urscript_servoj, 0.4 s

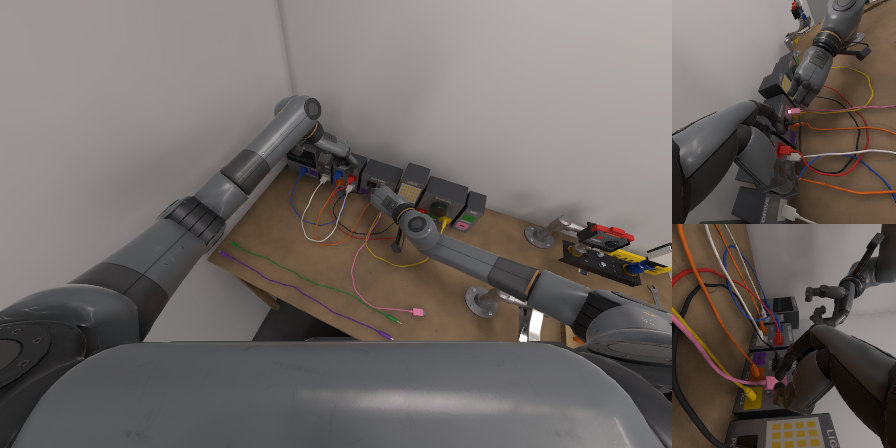R joints 17 54 -56 96 -61 -22 69, 589 -150 907, 77 -17 -61, 45 83 34, 0, tips 15 25 117, 23 40 115, 6 35 76, -12 33 68. L joints 51 19 -34 69 74 -76 -47, 633 -6 971, -3 -5 -100, -9 99 -5, 25, tips 18 -18 107, 27 -75 109, 6 -44 75, -13 -40 67. Torso joints 747. Base. Head 0 58. Camera 120 0 1487, 53 0 -85, 0 -100 0
servoj([0.3008, 0.9360, -0.9798, 1.6763, -1.0679, -0.3877, 1.1997]) # right
rq_move(255) # right
set_thumb([0.015, 0.025, 0.117]) # right
set_index([0.023, 0.040, 0.115]) # right
set_middle([0.006, 0.035, 0.076]) # right
set_ring([-0.012, 0.033, 0.068]) # right
servoj([0.8980, 0.3271, -0.5898, 1.2032, 1.2872, -1.3243, -0.8235]) # left
rq_move(188) # left
set_thumb([0.018, -0.018, 0.107]) # left
set_index([0.027, -0.075, 0.109]) # left
set_middle([0.006, -0.044, 0.075]) # left
set_ring([-0.013, -0.040, 0.067]) # left
set_torso([0.747])
set_base([0.000, 0.000, 0.0000])
set_head([-0.0014, 1.0136])

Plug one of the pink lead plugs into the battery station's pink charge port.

servoj([0.1873, 1.1546, -0.9678, 1.9712, -0.9929, -0.4873, 1.1561]) # right
set_thumb([0.016, 0.025, 0.117]) # right
set_ring([-0.013, 0.033, 0.067]) # right
servoj([0.8988, 0.3268, -0.5899, 1.2032, 1.2869, -1.3246, -0.8226]) # left
set_thumb([0.017, -0.017, 0.107]) # left
set_middle([0.006, -0.044, 0.074]) # left
set_ring([-0.013, -0.040, 0.066]) # left
set_base([0.000, 0.000, 0.0003])
